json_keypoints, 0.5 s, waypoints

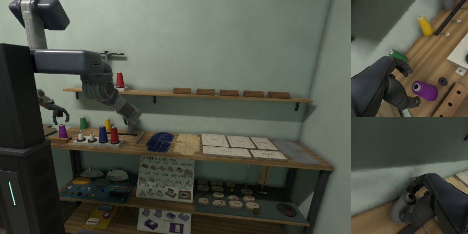R 680 -102 85, 31 5 -95, 65 -74 17, 50, tips 15 14 125, 24 79 125, 6 79 125, -10 40 66, -21 39 59. L 461 319 126, 2 -2 -100, -95 32 -3, 58, tips 15 -10 125, 24 -83 125, 7 -83 126, -10 -40 66, -21 -39 59. Base. Camera -632 -634 522, 96 13 -27, 14 -99 3
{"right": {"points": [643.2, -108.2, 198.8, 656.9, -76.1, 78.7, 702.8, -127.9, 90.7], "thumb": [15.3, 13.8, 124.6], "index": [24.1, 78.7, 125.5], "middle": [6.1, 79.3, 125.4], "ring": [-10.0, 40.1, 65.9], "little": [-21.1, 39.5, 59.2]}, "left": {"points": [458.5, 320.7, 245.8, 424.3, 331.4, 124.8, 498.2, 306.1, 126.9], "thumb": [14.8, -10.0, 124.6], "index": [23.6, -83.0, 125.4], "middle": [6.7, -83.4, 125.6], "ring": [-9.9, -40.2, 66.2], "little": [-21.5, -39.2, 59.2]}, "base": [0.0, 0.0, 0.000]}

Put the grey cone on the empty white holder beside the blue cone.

{"right": {"points": [643.4, -108.6, 199.1, 663.0, -83.2, 80.6, 697.1, -121.7, 89.5], "thumb": [15.4, 23.1, 124.7], "index": [23.7, 68.7, 125.5], "middle": [6.1, 69.2, 125.4], "ring": [-10.2, 40.3, 65.2], "little": [-20.7, 39.5, 59.2]}, "left": {"points": [458.6, 320.8, 245.8, 424.2, 331.4, 124.8, 498.2, 306.1, 126.9], "thumb": [14.8, -9.4, 124.6], "index": [23.5, -82.9, 125.4], "middle": [6.6, -84.0, 125.5], "ring": [-9.9, -40.4, 66.1], "little": [-21.3, -39.2, 59.0]}}
